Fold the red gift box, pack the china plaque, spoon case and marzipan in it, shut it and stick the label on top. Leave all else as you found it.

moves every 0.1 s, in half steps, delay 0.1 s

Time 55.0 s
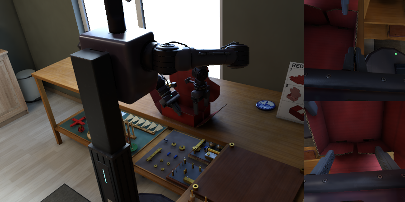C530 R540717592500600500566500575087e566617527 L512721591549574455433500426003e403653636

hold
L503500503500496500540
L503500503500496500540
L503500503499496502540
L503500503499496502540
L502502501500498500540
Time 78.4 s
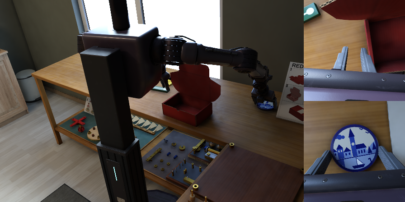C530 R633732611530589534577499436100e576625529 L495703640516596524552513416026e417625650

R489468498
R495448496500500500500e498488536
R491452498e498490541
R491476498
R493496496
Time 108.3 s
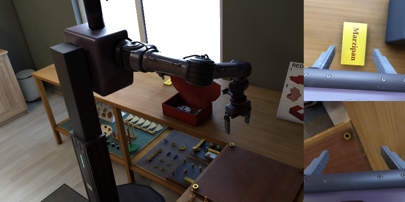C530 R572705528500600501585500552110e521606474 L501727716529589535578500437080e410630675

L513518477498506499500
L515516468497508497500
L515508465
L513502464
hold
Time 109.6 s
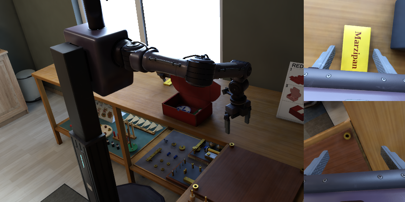C530 R572705528500600501585500552110e521606474 L503733719528589535578500438080e415633672

L513496458
L513496458497508497472
hold
hold
hold
hold
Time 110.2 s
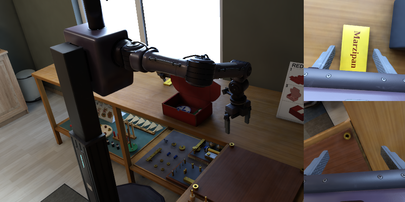C530 R572705528500600501585500552110e521606474 L503732719528589536578500438079e415633673

hold
hold
hold
L510494461
L510484464
L511468467
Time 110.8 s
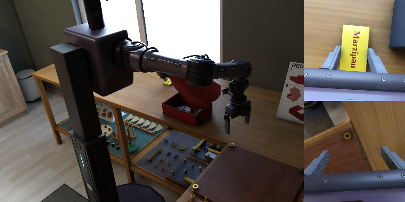C530 R572705528500600501585500552110e521606474 L503732719528589535578500438055e414633673

L508452470
L507450471498506499500
L507470468
hold
hold
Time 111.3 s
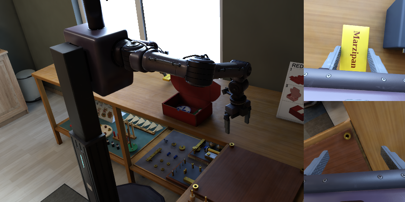C530 R572705528500600501585500552110e521606474 L503723719528589536578500437055e411629676

hold
hold
hold
L503498479
L503500481e557504478
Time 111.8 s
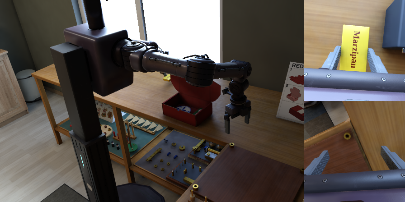C530 R572705528500600501585500552110e521606474 L503723719528589536578500437055e411629675

Le557504478
L504496477
hold
hold
L505500473 B499499501
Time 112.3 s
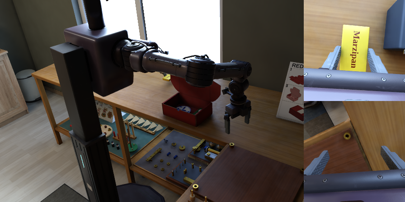C530 R572705528500600501585500552110e521606474 L503723720528589536578500438055e411628676

B492493506
B480484513
L502494467 B468475521
L506488454497508497500 B461470525
L518490444 B460469525
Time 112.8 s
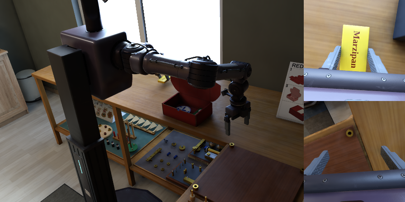C530 R571705525500600500583500555110e521606468 L494724716526589537581501442055e404628666

L532504448496512499500 B461474518
L532510472499506502500 B470482512
L502518528502494504500 B485490509
L485526553499492502500
L485524548
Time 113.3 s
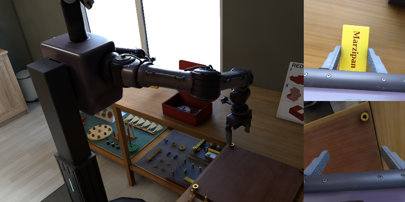C530 R569705510499600502580499560110e526607460 L481721692525589538583500444055e400630642

L489512525500498500500
hold
L499484486
hold
R500502500 L497500500
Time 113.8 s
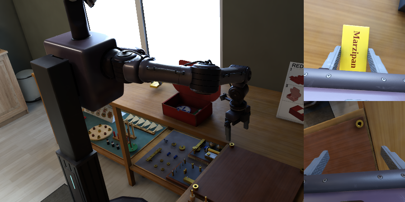C530 R569705515500600500579500561110e527606462 L480723698525589538584500446055e400630644

hold
hold
L498492472500502500500
L502476435
L506468409500504500500
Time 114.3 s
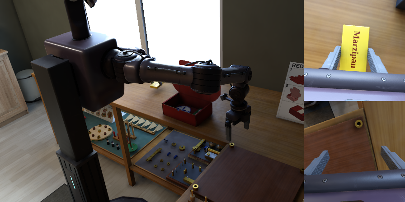C530 R570705516500600500579500561110e527606462 L481722694525589538584500445055e399630644

L508466395500506500500
L510470389500506500500e489488506
L513474389500506500500
L518476388500506500500
L523476387497506500500
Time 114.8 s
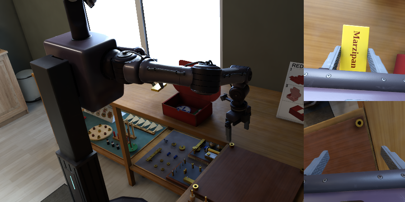C530 R569705515500600500579500561110e527607462 L484713665527589537581500441055e393628646

L534476392499506502500e549504487
L549478396500506500500e570502479
L560480401500506500500e580504469
L568484408500506500500e585504461
L572492412500506500500e588504452
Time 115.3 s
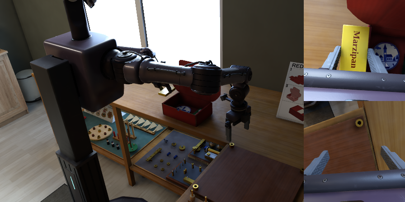C530 R569705515500600500579500561110e527607462 L497707636529589535577500436055e407630641

L573502417500506500500e586504445
L563516435498506499500e569504449
L547528459500506497500
L523520483
L503508497
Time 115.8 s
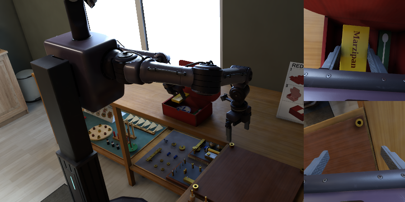C530 R570705515500600501579500561110e527606462 L515710619531589533574500432055e426632628

L494500500500500500500
L496500499
hold
L500506500
L503532503
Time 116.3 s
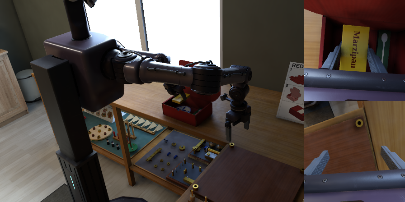C530 R569705515500600500579500561110e527606462 L515710619531589533574500432055e426632627

L505562504
L503574505
L502570504
L500550503
L498530499e509502489
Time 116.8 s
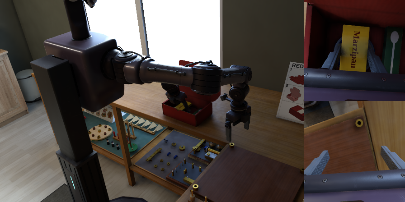C530 R569705516500600500579500561110e527606462 L516727620530589533574500432055e427638623

L497512500
hold
hold
R497502500500500500460 L497506500500500500510
R497502500500500500460
R498500499500500500460
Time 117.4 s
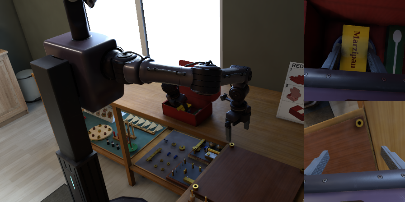C530 R569705515500600501579500561110e527607462 L517728620531589533574500432056e428638622

hold
R497500500500500500460
R497500500500500500460
R496500499500500500460
hold
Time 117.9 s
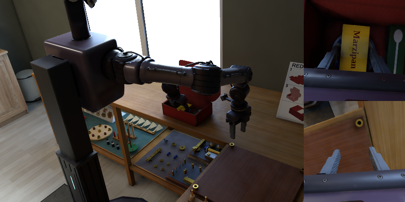C530 R570705515499600501579500561053e527607462 L517729620531589533574500432066e428638622

R497500500
hold
R498498506 L497496500
R499492528505498504500 L497478500
R502482558512496511500 L497456500
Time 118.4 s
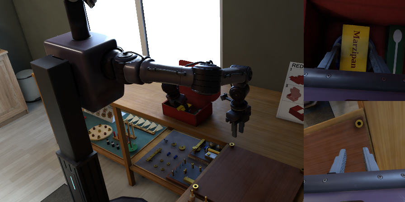C530 R569705517499600501579500561035e527607462 L517728620531589533574500432066e428638622

R503472588517496517500 L496434502
R504466607518494522500 L493422505500506503500
R503464615521494521500 L477420523498530511500e483450541
R503464615521494521500 L459426544497556519500e463434560
R504462613521494521500 L444434560496566520500
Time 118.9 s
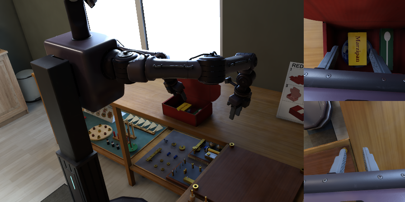C530 R571696543480597517576504565035e534606478 L514709623531591528562503422066e425631629

R503462615523494520500e514492611 L436442569494566519500
R503464612523494520500e507490626 L437444575494564513500
R506466612524496521500e492494642 L441446576494566510500
R503472615526496522500e473510658 L451444580493570508500
R503474612527496521500e462534643 L471446578492574503500
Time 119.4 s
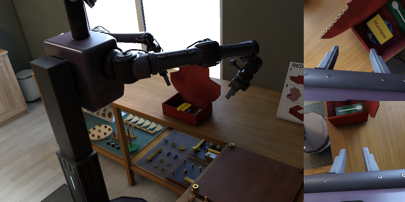C530 R573687575460585535571505570035e536605509 L498692643528596504503504400066e407616645

R493490595525496517500e461554599 L501450568492578501500
R486508567521494516500e472560553 L524460548491578498500e579448468
R491512532514498512500 L534476525492568493500e593462454
L529492510495554490500e583484451
L513502501498532493500
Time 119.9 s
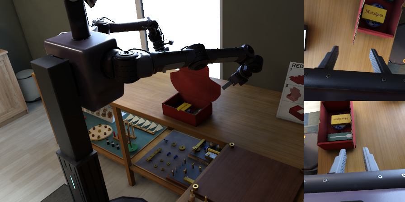C530 R573686594447571546568503574035e529616532 L502682658524595478439497421066e416604641

hold
hold
R490500499
hold
L497502495
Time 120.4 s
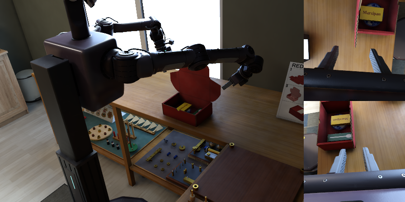C530 R572686594447571547568502573035e529616531 L503682658524594475432498427066e421604638

hold
hold
R491498495 L494502492
R490496494 L494502492
hold
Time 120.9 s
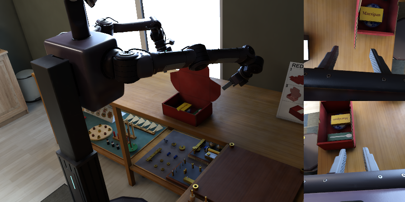C530 R572686593447571547568502573035e529616531 L503682657524594476432498427066e421604638

hold
hold
R479518508 L497522495499500502468
R466536521 L499544492
R462542525 L505554488
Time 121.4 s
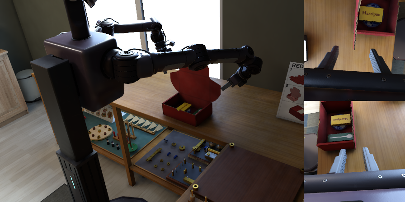C530 R571687594447571547568502573035e529616531 L503684657523594475432498426066e422605637

R466540523 L508552488
R470532519 L506542487
R477522511 L502530489
R485508505 L497516492
hold
